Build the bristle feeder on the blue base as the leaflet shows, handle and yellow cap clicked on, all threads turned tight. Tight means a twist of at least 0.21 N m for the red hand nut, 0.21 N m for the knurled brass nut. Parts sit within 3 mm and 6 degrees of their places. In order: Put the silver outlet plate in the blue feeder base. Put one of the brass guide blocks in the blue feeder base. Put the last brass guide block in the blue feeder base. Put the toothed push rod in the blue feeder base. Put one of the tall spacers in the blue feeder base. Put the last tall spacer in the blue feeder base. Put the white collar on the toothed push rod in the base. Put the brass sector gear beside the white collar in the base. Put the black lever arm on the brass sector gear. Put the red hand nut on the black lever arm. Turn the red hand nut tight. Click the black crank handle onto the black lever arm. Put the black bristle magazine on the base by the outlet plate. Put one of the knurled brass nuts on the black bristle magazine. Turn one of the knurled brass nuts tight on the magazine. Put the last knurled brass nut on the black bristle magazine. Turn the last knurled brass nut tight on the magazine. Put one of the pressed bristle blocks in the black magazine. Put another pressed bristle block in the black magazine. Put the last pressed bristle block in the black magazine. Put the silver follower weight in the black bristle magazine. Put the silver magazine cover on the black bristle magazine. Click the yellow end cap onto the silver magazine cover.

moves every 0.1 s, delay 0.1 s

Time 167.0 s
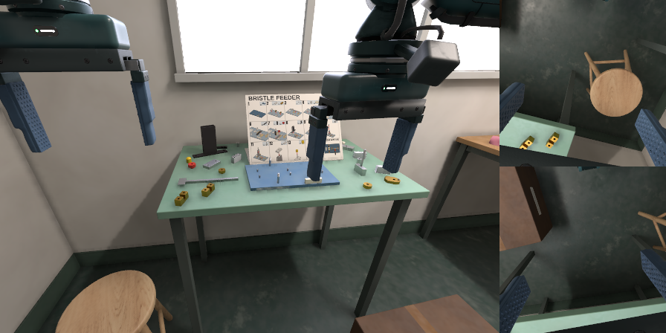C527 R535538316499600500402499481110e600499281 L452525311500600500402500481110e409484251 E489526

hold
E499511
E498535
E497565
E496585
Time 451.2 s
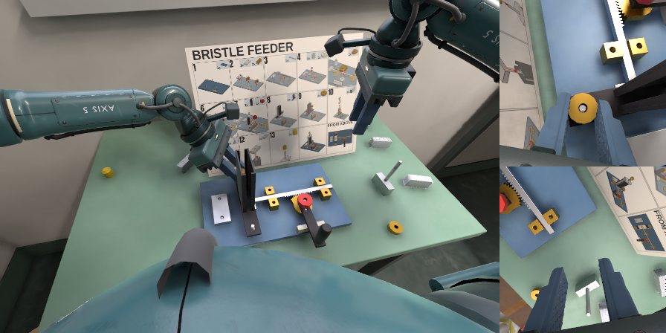C550 R552572335499600499513501599032e613541296 L494603328556582490481501402025e405539290 E488550

L501500499500507500500
L501500499500514500500
L501500499500517500500
L501500499500518500500
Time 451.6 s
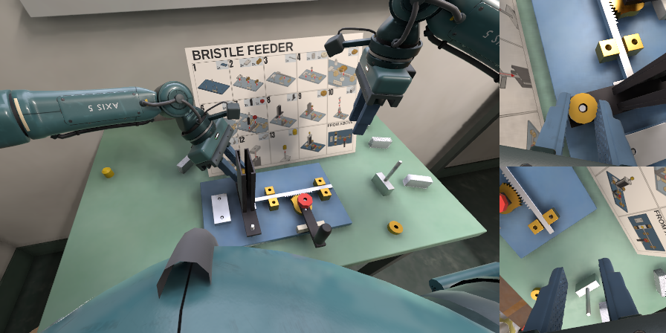C550 R552572335499600499513501599032e613541296 L494603328555582485472501404025e407540291 E488550

L501500498500518500500
L501500498500517500500
L501500498500510500500
L501500499500504500500
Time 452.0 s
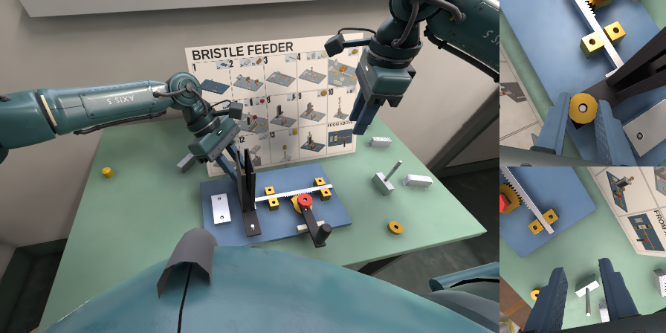C550 R552573335499600499513501599032e613541296 L493603328549582471449501414025e413543293 E488550

hold
hold
L501500499500500500510
hold
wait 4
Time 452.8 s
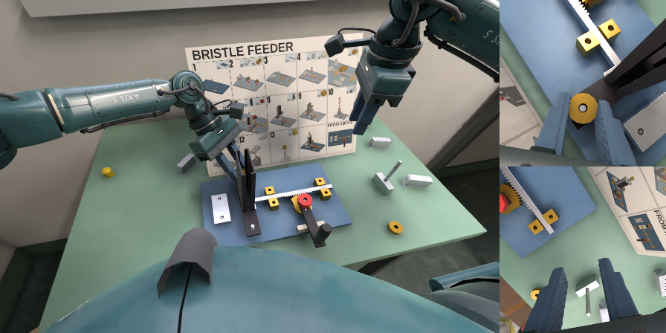C550 R552572335499600499513501599032e613541296 L493603328548582469446501416025e414543294 E488550

hold
hold
L500501500500497500500
L500500501500485500500
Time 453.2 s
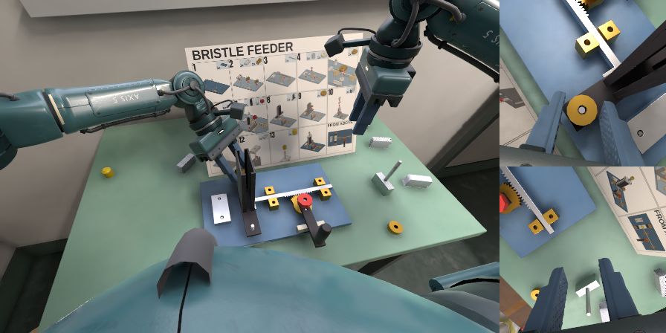C550 R552572335499600499513501599032e613541296 L494603328548582469445501416035e414543294 E488550

L500500501500472500500
L499499502500465500500e473483488
L500500501500464500500
L500500502500464500500
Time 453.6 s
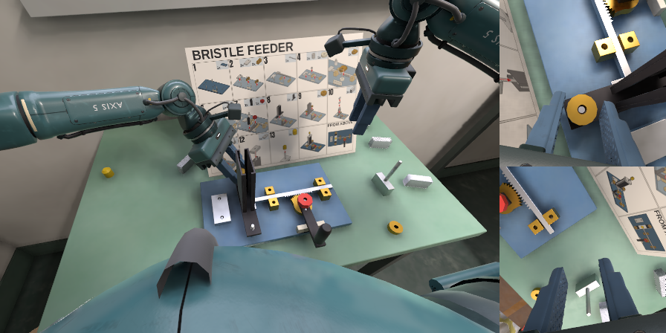C550 R552572335499600499513501599032e613541296 L494603328555582487476501403035e406540291 E488550

L500500501499466500465
L500499501499478500500
L500499500
hold
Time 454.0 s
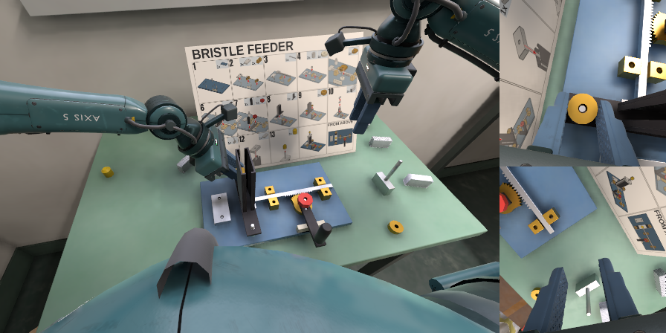C550 R552572335499600499513501599032e613541296 L494602329555583512520501402026e403529288 E488550

L500500500500501500500
L500500500500507500500
L500500500500513500500
L500500499500517499500
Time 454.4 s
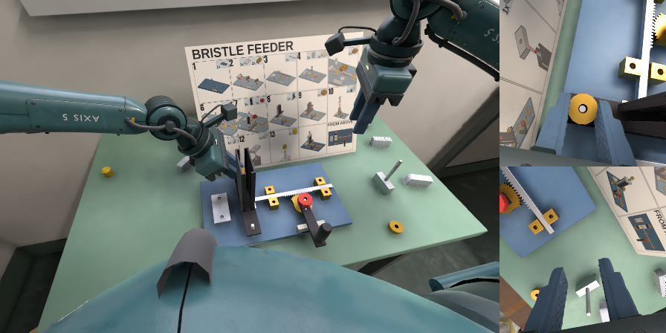C550 R552572335499600499513501599032e613541296 L494602329555583510517501401025e403530288 E488550

L500499499500518499500
L500499499500518499500
L500499499500516500500
L500499499500510500500
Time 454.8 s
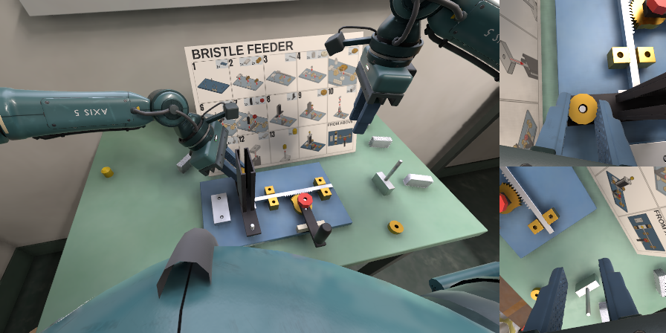C550 R552572335499600499513501599032e613541296 L494602328557582496492501400025e404537289 E488550

hold
hold
L500499499501508500500
L500499499501516500500
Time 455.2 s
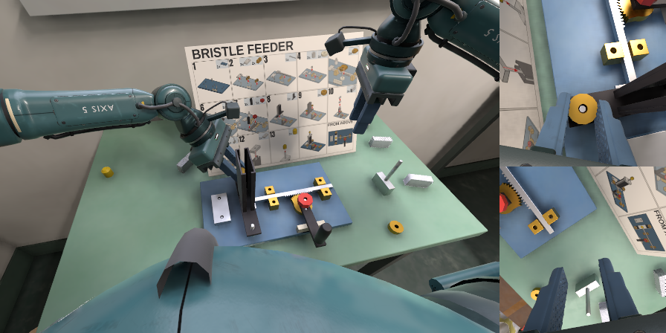C550 R552572335499600499513501599032e613541296 L494602328556582490482501402025e405539290 E488550

L500500499501519500500
L500500499501518500500
L500500499501512500500
hold
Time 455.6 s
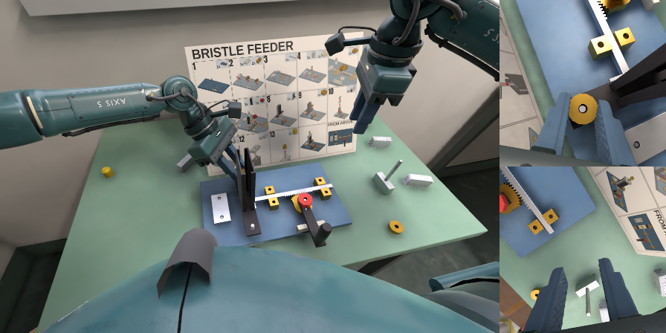C550 R552572335499600499513501599032e613541296 L494602328552582478460500408025e410542292 E488550

hold
L500500499500500499510
Le500496500
hold
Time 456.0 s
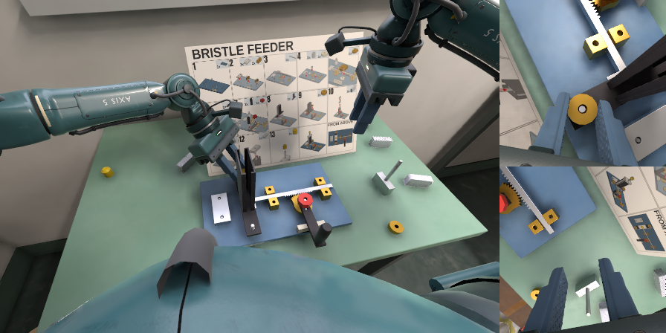C550 R552572335499600499513501599032e613541296 L494602328551582475456500410031e411542293 E488550

hold
L500501500501497501500
L500499501501485501500
L500499502500472500500
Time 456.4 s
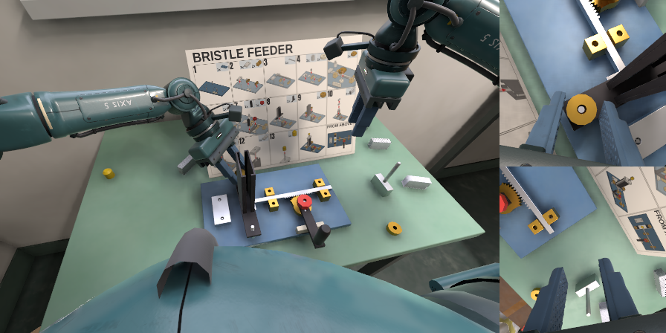C550 R552574335499600499513501599032e613541296 L494604328552582476457501410035e410543292 E488550

L500500502499465500500
L500500501500464500500
L500500501500465500500
L500500501499467500465e507455498
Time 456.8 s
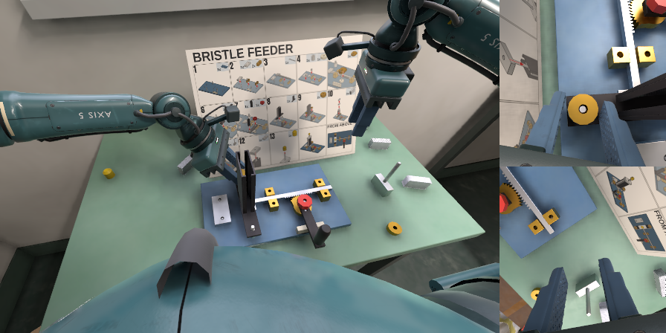C550 R552574335499600499513501599032e613541296 L494604329556583501501501400035e403536289 E488550

L500500501499478499500
L500499500500490500500
hold
L500500500500500500500
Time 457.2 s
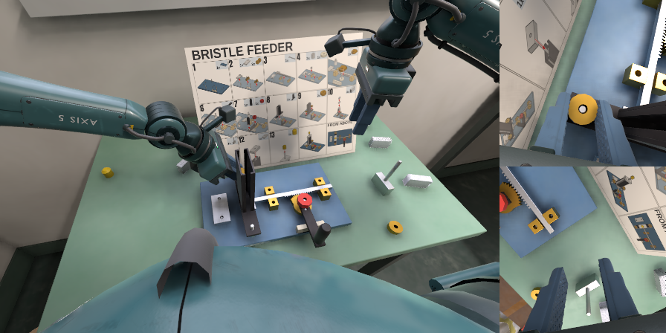C550 R552572335499600499513501599032e613541296 L493603329553582520533501405025e406522288 E488550

L500500500500506500500
L500499500500514500500
L500499499500519500500
L500499499500519500500
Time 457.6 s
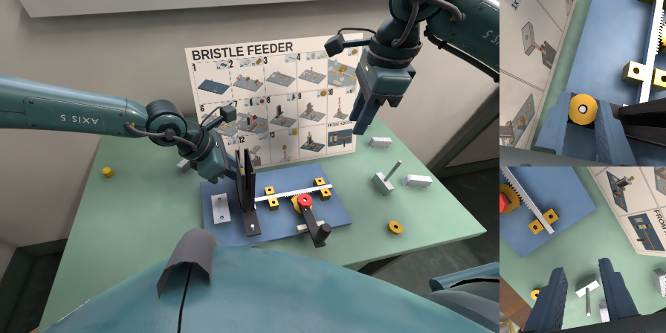C550 R552573335499600499513501599032e613541296 L494603329555582514524501403025e404526288 E488550

L500499499500513500500
hold
hold
L500499500500508500500
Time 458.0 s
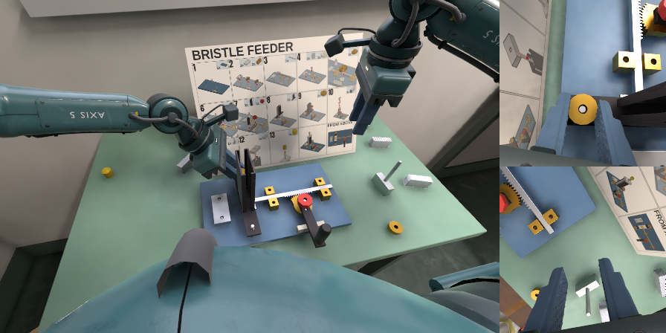C550 R552573335499600499513501599032e613541296 L494603329556583504505501400025e403533289 E488550

L500499499500515500500
L500499499500519499500
L500499499500518499500
L500499499500511499500
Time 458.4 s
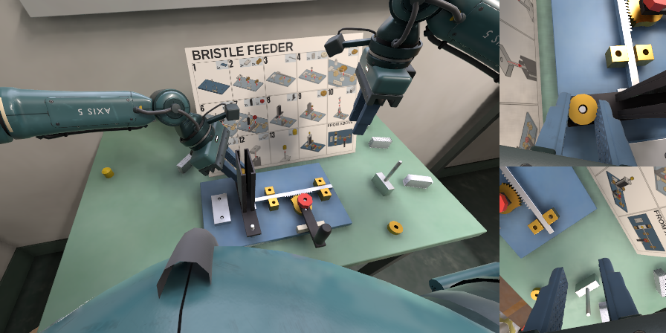C550 R552573335499600499513501599032e613541296 L494603328556582491484501401025e405538290 E488550

hold
L500499499500501500500
hold
hold
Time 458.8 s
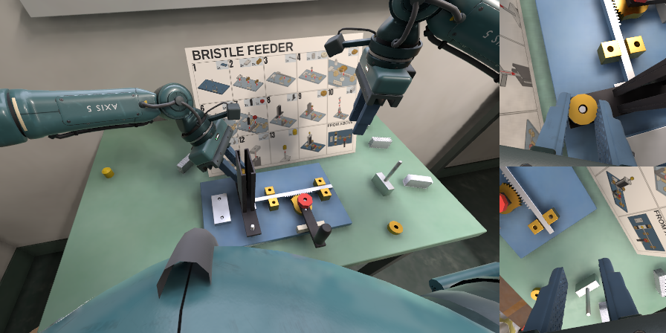C550 R552573335499600499513501599032e613541296 L494603328555582488478500403025e406539290 E488550

L500499499501507500500
L500499499501515500500
L500499499501519500500
L500499499501519500500
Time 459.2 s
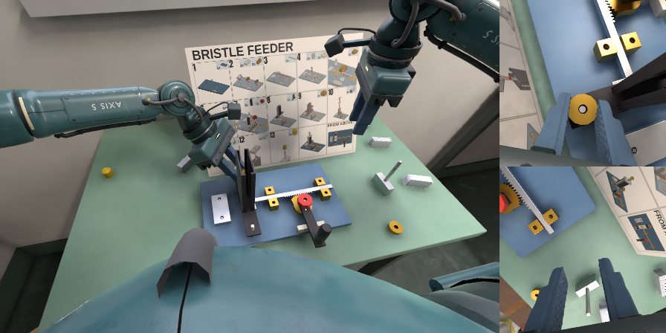C550 R552573335499600499513501599032e613541296 L494603328554582482468500405025e408541291 E488550

L500499499501512500500
hold
hold
L500499499500500499510
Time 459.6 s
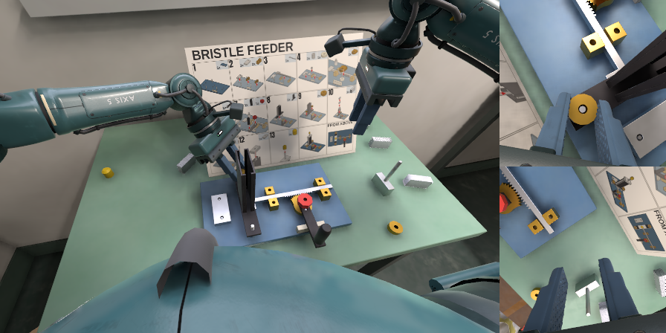C550 R552573335499600499513501599032e613541296 L494603328550582473452500412025e412542293 E488550

hold
hold
hold
L500501501501498501500e498495499
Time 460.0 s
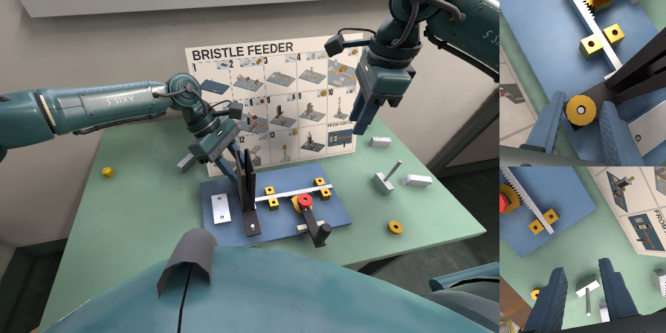C550 R552573335499600499513501599032e613541296 L494603328551582473452501412035e412543293 E488550

L500501501500486501500e490492496
L500500502500472500500
L499500501500465500500
L500499501500464500500
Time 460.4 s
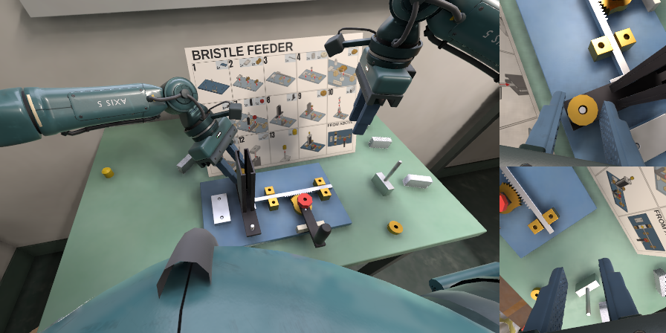C550 R552573335499600499513501599032e613541296 L494603328554583483470501405035e408540291 E488550

L501499502499463500500e493466494
L500500502499466500465e506455498
L500500500500478499500
hold
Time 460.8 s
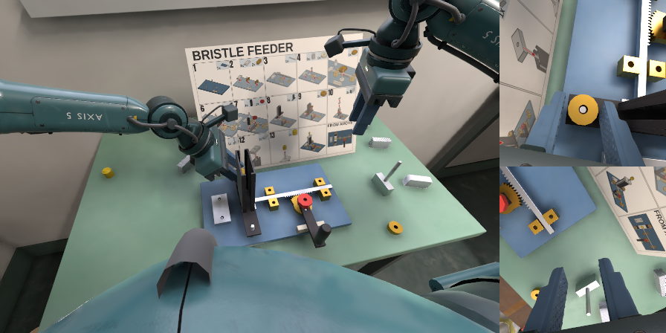C550 R552573335499600499513501599032e613541296 L494603329555583512520501402032e405527289 E488550

hold
L500500500499501500500
L500500500499508500500
L500500500500515500500
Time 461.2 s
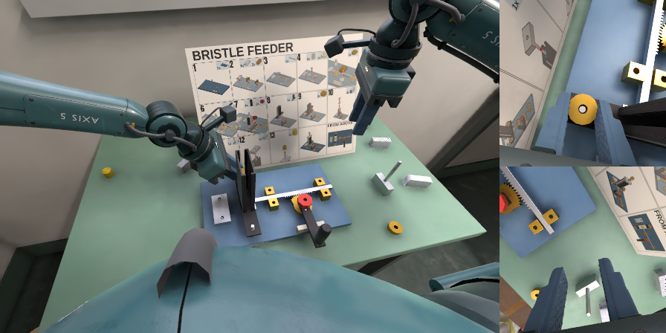C550 R552573335499600499513501599032e613541296 L494603329555582517527501404025e406523289 E488550

L500500499500519500500
L500500499500518500500
L500499499500511500500
hold
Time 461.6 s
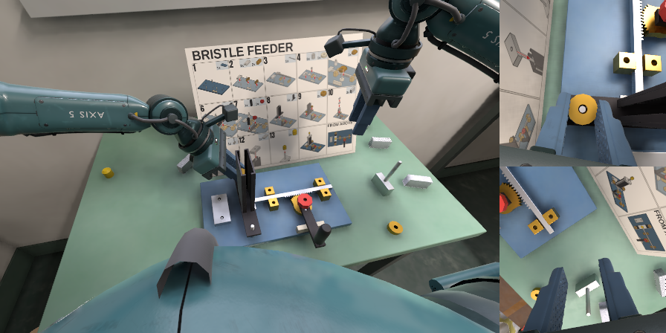C550 R552573335499600499513501599032e613541296 L494603329557582503504501400025e403532289 E488550

L500499500500501500500
hold
hold
hold
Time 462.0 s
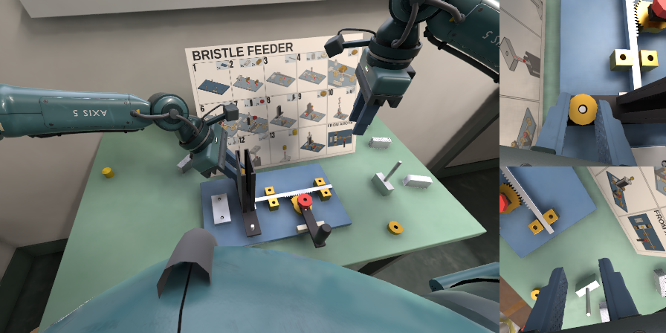C550 R552573335499600499513501599032e613541296 L494603329557582501500501400025e404534289 E488550

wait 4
L500498499500507500500
L500498499500515500500
L500498499500520500500
L500498499500519500500
